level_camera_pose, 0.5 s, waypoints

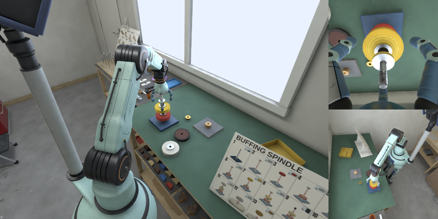R -54 661 933, 0 100 0, -3 0 100, 115, tips 0 -66 147, 57 33 146, -57 33 147. Base. Camera 824, -4 61 79, 100 6 0
R486665483500600500497500600115t500500500i500500500m500500500 B500500500

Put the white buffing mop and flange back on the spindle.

R489657467500600499474501596116t500499500m500499500
